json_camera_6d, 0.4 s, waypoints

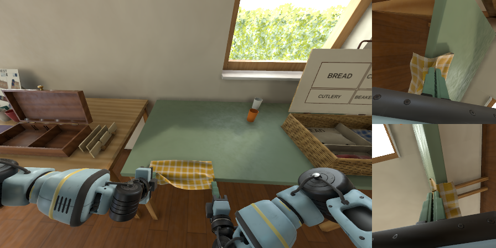R 117 256 515, 2 -48 88, -1 88 48, 2. L -144 223 538, 8 9 99, 4 -99 9, 1. Base. Head 3 39. Camera 540, 0 -78 -63
{"right": {"position": [0.117, 0.256, 0.515], "rotation": [1.000, 0.014, -0.010, -0.007, 0.878, 0.478], "gripper": 0.002}, "left": {"position": [-0.144, 0.223, 0.538], "rotation": [-0.996, -0.035, 0.080, 0.042, -0.995, 0.092], "gripper": 0.001}, "base": [0.000, 0.000, 0.000], "head": [0.050, 0.680]}

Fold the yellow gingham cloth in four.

{"right": {"position": [0.117, 0.256, 0.515], "rotation": [1.000, 0.014, -0.010, -0.007, 0.878, 0.479], "gripper": 0.016}, "left": {"position": [-0.144, 0.223, 0.538], "rotation": [-0.996, -0.035, 0.080, 0.042, -0.995, 0.091], "gripper": 0.000}, "base": [0.000, 0.000, 0.000], "head": [0.051, 0.680]}
